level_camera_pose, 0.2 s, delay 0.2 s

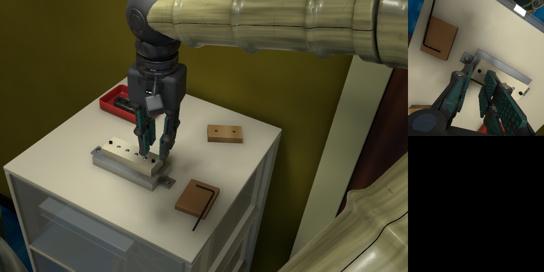R -45 493 590, 0 100 0, -96 1 27, 23. Camera 1446, 4 63 78, 100 -7 0
R489623397500600500404501527023

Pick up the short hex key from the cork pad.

R493622391501600495406500466040
